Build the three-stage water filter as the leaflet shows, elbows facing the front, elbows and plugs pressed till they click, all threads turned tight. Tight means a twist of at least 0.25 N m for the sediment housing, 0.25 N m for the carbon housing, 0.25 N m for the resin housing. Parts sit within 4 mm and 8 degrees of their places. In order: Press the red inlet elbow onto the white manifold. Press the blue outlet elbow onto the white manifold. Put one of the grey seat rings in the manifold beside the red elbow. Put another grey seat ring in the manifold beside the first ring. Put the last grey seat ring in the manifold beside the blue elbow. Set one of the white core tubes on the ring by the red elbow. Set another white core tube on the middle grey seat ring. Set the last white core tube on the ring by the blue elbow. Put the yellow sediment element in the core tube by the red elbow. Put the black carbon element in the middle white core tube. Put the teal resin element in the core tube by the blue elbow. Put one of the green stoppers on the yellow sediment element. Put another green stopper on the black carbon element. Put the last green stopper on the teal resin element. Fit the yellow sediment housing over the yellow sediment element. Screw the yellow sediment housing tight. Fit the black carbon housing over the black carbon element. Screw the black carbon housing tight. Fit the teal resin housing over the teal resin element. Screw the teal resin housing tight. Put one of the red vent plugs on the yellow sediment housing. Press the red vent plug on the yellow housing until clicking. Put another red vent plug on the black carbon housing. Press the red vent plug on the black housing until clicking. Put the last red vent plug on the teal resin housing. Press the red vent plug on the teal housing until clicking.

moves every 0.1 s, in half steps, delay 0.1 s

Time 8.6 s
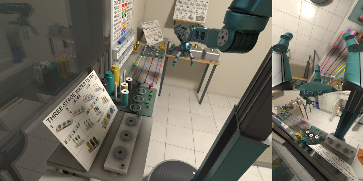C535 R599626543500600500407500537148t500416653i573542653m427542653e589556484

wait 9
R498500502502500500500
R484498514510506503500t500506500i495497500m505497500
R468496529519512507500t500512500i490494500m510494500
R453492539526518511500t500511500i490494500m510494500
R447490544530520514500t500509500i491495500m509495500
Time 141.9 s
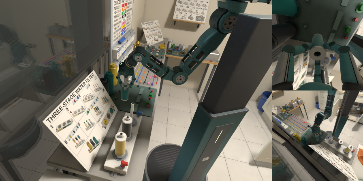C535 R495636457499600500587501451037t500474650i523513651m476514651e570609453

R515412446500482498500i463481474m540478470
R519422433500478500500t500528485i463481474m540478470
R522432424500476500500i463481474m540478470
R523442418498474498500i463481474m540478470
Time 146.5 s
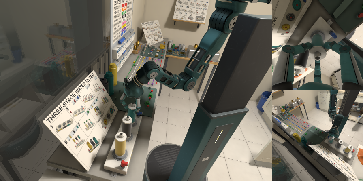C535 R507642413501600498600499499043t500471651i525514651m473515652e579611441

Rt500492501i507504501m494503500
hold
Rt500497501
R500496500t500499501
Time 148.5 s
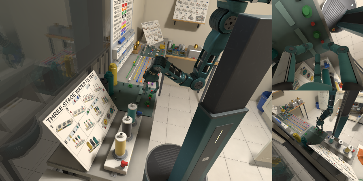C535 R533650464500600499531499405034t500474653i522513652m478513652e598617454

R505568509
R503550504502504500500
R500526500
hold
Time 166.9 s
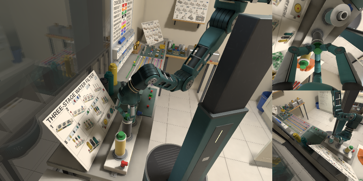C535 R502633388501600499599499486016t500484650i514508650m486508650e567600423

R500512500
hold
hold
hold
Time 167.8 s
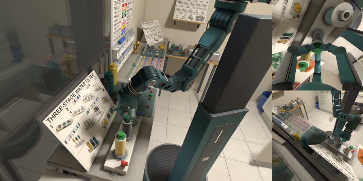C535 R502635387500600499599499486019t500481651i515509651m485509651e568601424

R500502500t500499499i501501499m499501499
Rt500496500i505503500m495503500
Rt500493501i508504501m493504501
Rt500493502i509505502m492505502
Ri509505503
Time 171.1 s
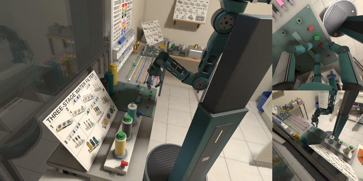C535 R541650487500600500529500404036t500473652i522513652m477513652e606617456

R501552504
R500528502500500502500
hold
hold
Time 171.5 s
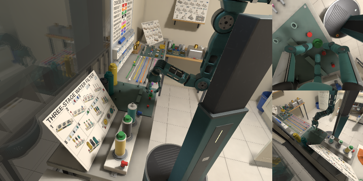C535 R542664489500600500525500403036t500473652i522513652m477513652e609617455

hold
R500516498
R500534498
R500540500
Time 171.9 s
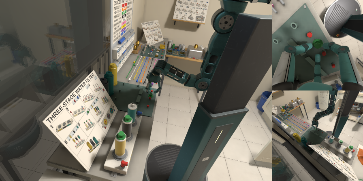C535 R542665489500600500525500403036t500473652i522513652m477513652e609617455

R500532500
R500518500
hold
R500500500
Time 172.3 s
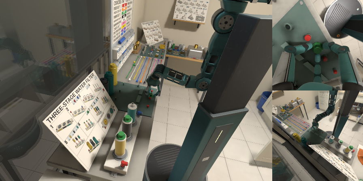C535 R542671489500600500525500403036t500473652i522513652m477513652e610617455

Rt500502500i498499500m502499500
Rt500508500i493496500m506496500
Rt500507500i495497500m505497500
Rt500512495i484491492m515491493
Rt500501500i498499500m501500500
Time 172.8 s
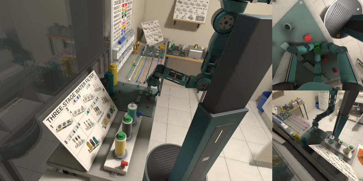C535 R542671489500600500525500403026t500479652i518510653m481511652e610617455

Rt500504499i495497498m505497498
Rt500521489i475485483m525485483
Rt500537474i458476459m542476460
Rt500541466i455474447m545474448
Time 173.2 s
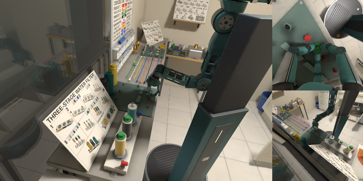C535 R542671489500600500525500403018t500483651i515508651m484509651e610617455

Rt500540467i455474448m544474450
Rt500539468i456474449
hold
hold
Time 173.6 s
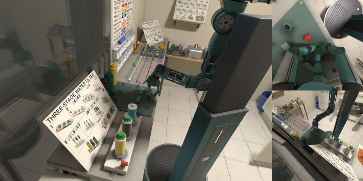C535 R542671489500600500525500403016t500484650i514508650m485508650e610617455

R500484500
R500464500
R497442496500498500500
R494426489500496500500
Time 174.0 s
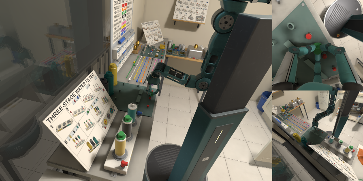C535 R542667489500600500525500403016t500484650i514508650m485508650e610617455

R489410475500492500500
R483400462500486498500
R474404445500478498500
R468414432500472498500
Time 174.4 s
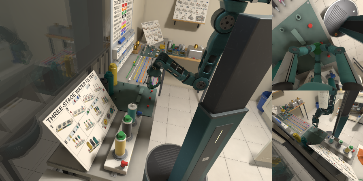C535 R539648483500600500532501405016t500484650i514508650m485508650e606617456

R463428420500468500500
R460440413500468500500
R457452405498466500500
R454460401498466498500
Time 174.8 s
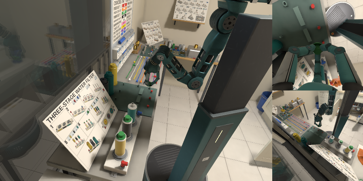C535 R532634467499600501552501415016t500484650i514508650m485508650e595617455

R454468397498466498500
R452474398500468500500
R451478396500470500500
R453480395498472500500
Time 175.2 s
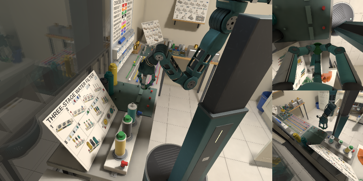C535 R522628446500600501571501429016t500484650i514508650m485508650e584614449

R453484395498474500500
R454488397498476502500
R455492405498480502500
R460500415498484500500
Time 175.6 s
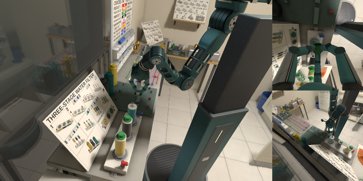C535 R513625424500600501582501443016t500484650i514508650m485508650e574609439

R474514439500490500500
R485524464500494500500
R494518487
hold
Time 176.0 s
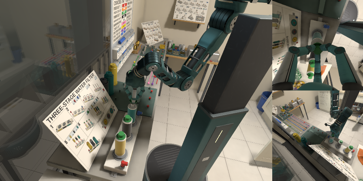C535 R508628413500600502586501449016t500484650i514508650m485508650e570605432

R500500502498500502500
hold
hold
R500504500
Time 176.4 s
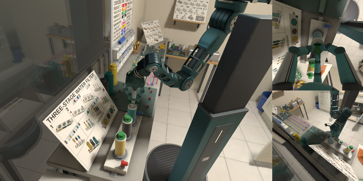C535 R507628413499600501586501449016t500484650i514508650m485508650e571606433

R500510500
R500516502
R500516502
R500518500
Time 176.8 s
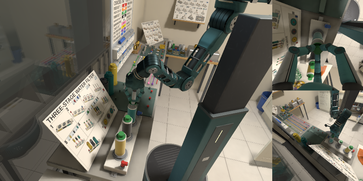C535 R507630413499600501586501449016t500484650i514508650m485508650e571606433

R500518500
R500520500
R500518500
R500510500
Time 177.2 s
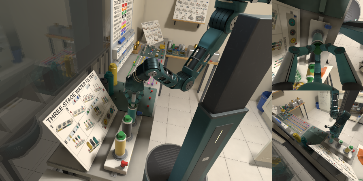C535 R507634413499600501586501449016t500484650i514508650m485508650e573607434

hold
hold
Rt500531478i462478465m537478466
Rt500512494i485491491m515491492
Rt500499500i500500501m500500501
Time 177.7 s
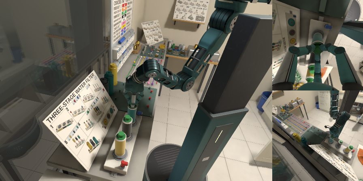C535 R507635413499600501586501449016t500484650i514508650m485509650e573607434

Rt500499500i501500500m499500500
Rt500499500i501501500m499501500
Rt500499499i501501499m499501499
Rt500495500i505503500m496502500
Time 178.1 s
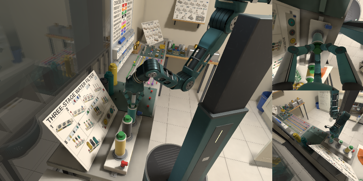C535 R507635413499600501586501449021t500481651i516509651m483510651e573607434

Rt500493501i507504501m494504501
Ri507504501m494504501
Rt500496501i505503501m494503501
R500498500t500498501i502501501m497501501
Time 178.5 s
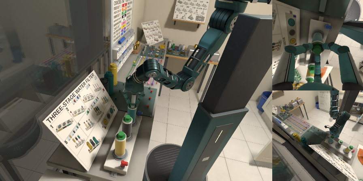C535 R507635413499600501586501449035t500474652i522513652m478513651e573607434

R500480500
R499460504t500495501i503502501m497502501
R491446525500504500500t500490500i508505500m493504500
R481444553502506500500t500490500m492504500
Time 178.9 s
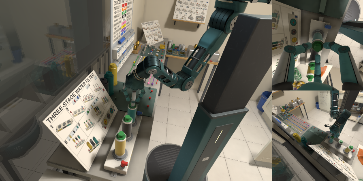C535 R507631413499600501586501449039t500472653i524514653m475514652e572607434

R471454581502510500500i506504500
R463470600502512502500
R460482608502514502500
R461488610502514502500
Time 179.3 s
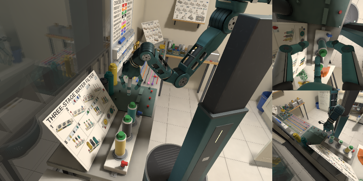C535 R501621431499600502582502443058t500462653i532518653m468519652e566604438

R461492610502512502500
R461496610504512501500
R461498610504512501500
R461500610503510504500
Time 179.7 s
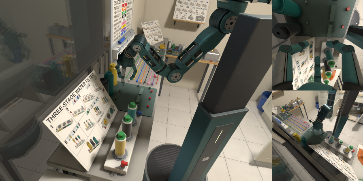C535 R493620453498600504577504436058t500462653i532518653m468519652e560603447

R461500610503508504500
R461500610505508503500
R460500608504508501500
R461500610502506502500
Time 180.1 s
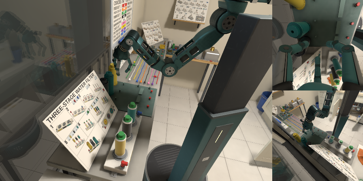C535 R484620476497600506572506431058t500462653i532518653m468519652e555599457

R460502608503504504500
R461504610503504504500
R461506610
R460506608505502503500
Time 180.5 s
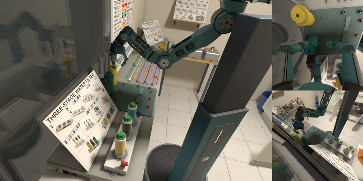C535 R476621499497600507570507429058t500462653i532519653m468519652e550594467

R463512602
R468516589
R477522566502498502500
R484524543
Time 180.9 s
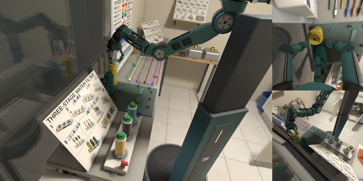C535 R469623519496600508570509429058t500462653i532519653m468519652e544585478

R493518519
R497506505
hold
hold
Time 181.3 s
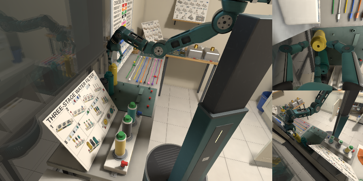C535 R468626523495599509570510429058t500462653i532519653m468519652e543582481

R500516500
R500534500
R500540500
R500532500
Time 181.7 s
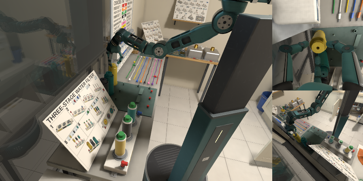C535 R468630523495599509570510429058t500462653i532519653m468519652e544583481

R500520500
hold
hold
Rt500503500i497498500m502499500
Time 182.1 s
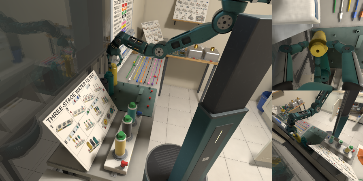C535 R467634523495599509570510429058t500462653i532519653m468519652e544583481

Rt500509500i492496500m507496500
Rt500507500i496497500m505497500
Rt500513496i484491494m516490494
Rt500502500i498499500m501499500
Rt500503501m503499501
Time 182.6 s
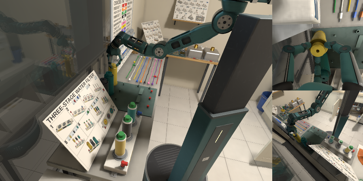C535 R467634523495599509570510429045t500470652i527515653m473516652e544583481

Rt500515495i481489491m519489492
Rt500532482i460477471m539478472
Rt500539473i454473457m545474458
Rt500533479i459476466m540477467
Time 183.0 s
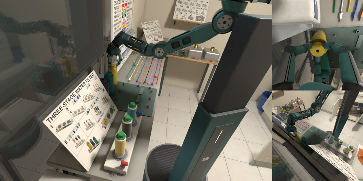C535 R468634523495599509570510429034t500475652i522513651m478513651e544583481

Rt500528483i463479472m536479473
Rt500526485i465480475m535480475
hold
hold
R500484500t500526486
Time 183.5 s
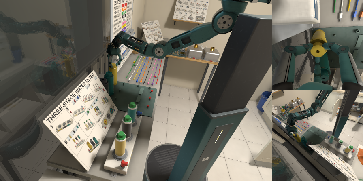C535 R468634523495600509570509429033t500476651i522513651m478513651e544583481

R500466500i465480476m535480476
R498440500i466481476
R500422498t500520490i471484482m529483482
R501402494t500519490i472485483m528484482
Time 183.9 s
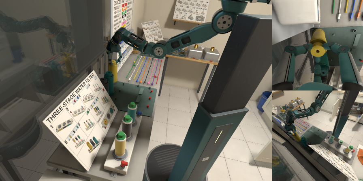C535 R467626523495599509570510429033t500476651i522513651m478513651e543582481

R502392488500498500500t500522488i469483480m531482479
R501388476500496500500t500525486i466481476m534480475
R499392462500494500500t500526486i465481476m535480475
R499400446500492498500i465481475m535480474
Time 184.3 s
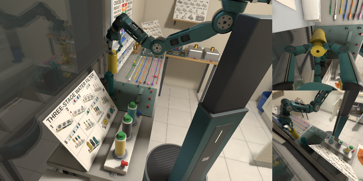C535 R468604519494599509571510431033t500476650i522513651m478513651e540578481

R499410432500490498500i465481475
R499424415498486498500
R499438405498484498500
R500452395498482498500
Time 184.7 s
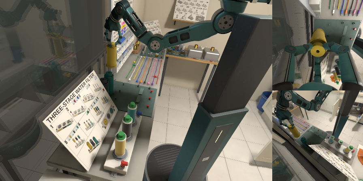C535 R467589507494599508576510436033t500476650i522512651m478513651e535572476

R500464393500482498500i465481476m535480475
R501476401500484498500
R499484407498484498500
R501488403498482498500t500525487i465481476
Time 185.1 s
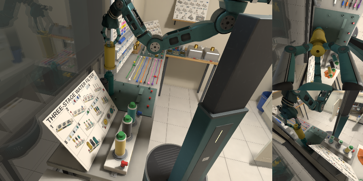C535 R467581486494600507583509445033t500476650i522512651m478513651e532571466

R504488395498480498500i466482476
R507486388498480498500i466482476
R511488386498480498500i466482476m535481475
R513486385498478498500i466482476
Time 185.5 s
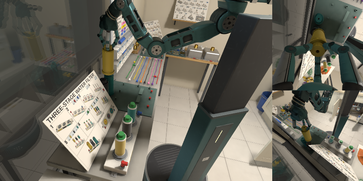C535 R468578462495600505591507458033t500476650i522513651m478513651e531571454

R515488387498478500500i466482476
R519488388498478500500i465482476
R523488390500478498500i465482476
R525486390500478498500i465482476
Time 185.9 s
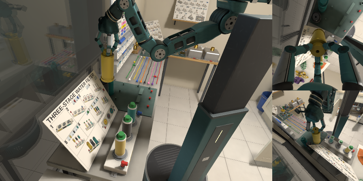C535 R471576439494600504596507473033t500476650i522513651m478513651e533571442

R527488389498478498500i465482476
R529488389498478500500i465482476
R532488391498478500500t500524487i465482476
R536488392498478500500i465482476
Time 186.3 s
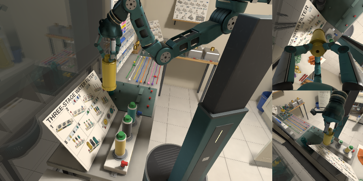C535 R477574416494600502599506488033t500476650i522512651m478513651e535569429

R538488392498478498500i465482476
R540490394498478500500t500525487i465482476m535480474
R540494394498478500500i465482476m536480474
R540500394500478500500i465482476m536480474
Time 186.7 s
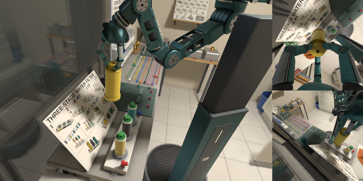C535 R485572394494600500600506504033t500476650i522512651m478513651e540567417

R538506394500480500500i465482476m536480474
R538520396498480500500i465482476m535481474
R535536404498482500500i465483476m535481474
R530556423498484500500t500524487i465483476m535481474
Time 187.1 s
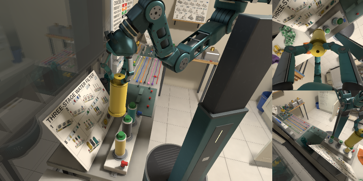C535 R492575372494600500598506518033t500476650i522512651m478513651e547566406

R521566447498490500500i465483476m535481474
R510562472498494500500i465483476m536481474
R505548489t500525487i464482475m536480473
R502526498i464482475m536480473
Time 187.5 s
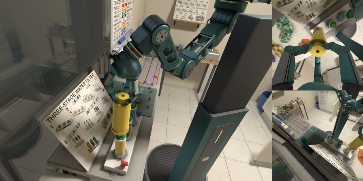C535 R496587362494600499597506525033t500476650i522513651m478513651e553572403

Ri464482475m536480473
Ri464482475m536480473
R500498502i464483475m536480473
Ri464483476m536481474
Ri465483476m536481474
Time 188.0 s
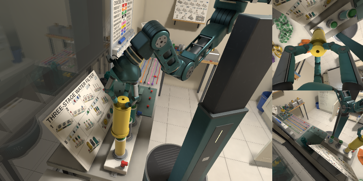C535 R496590362494600498597506525033t500476650i522512651m478513651e554574403

Rt500524487i465483476m536481474
R500498502i465483476m536481474
Ri465483476m536481474
Rt500525487i464483475m536480473
Ri464483475m536480473
Ri464483475m536480473
R500500500500500498500i464483475m536480473
R500504502497500494500i464483475m536481473
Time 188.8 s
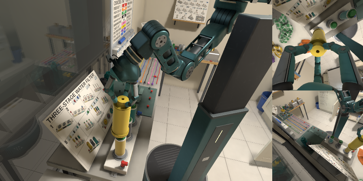C535 R496589362494600498597506525033t500476650i522512651m478513651e554574403

R500512502497500494500t500524487i464483475m536481473
R500520502i464483476m536481473
R500532500i464483476m536481473
R500548500t500525487i464483475m536480472
